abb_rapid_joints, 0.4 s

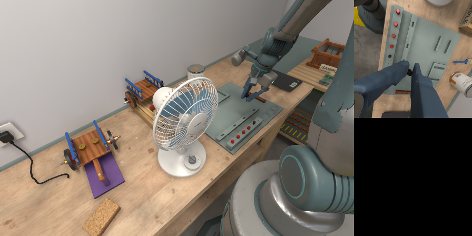R joints 54 16 127 16 30 32, 321 -335 183, 20 -3 -98, 97 -16 20, 11. Torso joints 273. Base. Camera 131 303 658, 49 -52 -70, -75 -66 -4
MoveAbsJ [53.5,15.8,127.1,16.4,29.8,32.3], vmax, fine, tool0;
g_MoveTo 10.8;
Set_torso [273.1];
Set_base [0.0,0.0,0.0];

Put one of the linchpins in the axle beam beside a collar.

MoveAbsJ [37.6,13.3,121.1,9.9,36.0,55.2], vmax, fine, tool0;
g_MoveTo 8.4;
Set_base [-0.1,0.1,0.0];
